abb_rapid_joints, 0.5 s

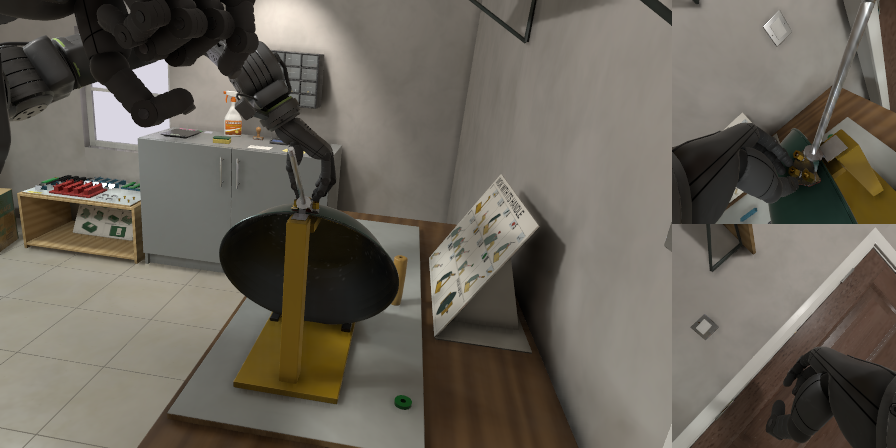R joints 84 63 -56 113 42 -65 50, 602 -278 510, 64 0 -77, 77 0 64, 11, tips 14 23 91, 14 56 92, 5 36 62, -8 34 55, -17 33 50. L joints 124 49 -124 108 74 -59 68, 564 216 318, -1 -1 -100, -100 -7 1, 12, tips 11 -28 104, 17 -53 105, 3 -50 105, -11 -51 102, -23 -52 92. Torso joints 784. Base. Camera 701 -531 538, -11 94 -33, 99 15 8
T_ROB_R: MoveAbsJ [84.3,63.1,-55.6,113.2,41.9,-64.8,50.1], vmax, fine, tool0;
T_ROB_R: g_MoveTo 10.7;
T_ROB_R: Set_thumb [14.3,22.9,90.9];
T_ROB_R: Set_index [14.4,56.1,92.0];
T_ROB_R: Set_middle [5.0,36.2,62.2];
T_ROB_R: Set_ring [-7.9,33.6,55.3];
T_ROB_R: Set_little [-17.4,33.2,50.4];
T_ROB_L: MoveAbsJ [124.0,48.8,-124.1,108.0,74.5,-58.5,68.0], vmax, fine, tool0;
T_ROB_L: g_MoveTo 11.6;
T_ROB_L: Set_thumb [11.4,-27.6,104.3];
T_ROB_L: Set_index [17.0,-53.0,105.5];
T_ROB_L: Set_middle [3.4,-50.5,104.5];
T_ROB_L: Set_ring [-10.8,-50.5,102.0];
T_ROB_L: Set_little [-23.3,-51.5,92.1];
Set_torso [784.0];
Set_base [0.0,0.0,0.0];

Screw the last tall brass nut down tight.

T_ROB_R: MoveAbsJ [84.1,63.3,-55.6,113.4,41.8,-64.7,50.3], vmax, fine, tool0;
T_ROB_R: g_MoveTo 10.8;
T_ROB_R: Set_thumb [14.2,23.1,90.8];
T_ROB_R: Set_index [15.0,55.3,92.0];
T_ROB_R: Set_middle [5.0,36.3,62.3];
T_ROB_R: Set_ring [-8.0,33.6,54.9];
T_ROB_R: Set_little [-17.7,33.2,49.8];
T_ROB_L: MoveAbsJ [124.0,40.2,-125.6,106.6,72.9,-73.6,98.2], vmax, fine, tool0;
T_ROB_L: g_MoveTo 12.4;
T_ROB_L: Set_thumb [11.8,-27.1,104.3];
T_ROB_L: Set_index [18.0,-52.0,105.5];
T_ROB_L: Set_middle [3.4,-51.5,105.6];
T_ROB_L: Set_ring [-10.8,-52.5,102.0];
T_ROB_L: Set_little [-23.3,-53.1,92.1];
Set_torso [785.3];
Set_base [0.0,0.1,0.0];
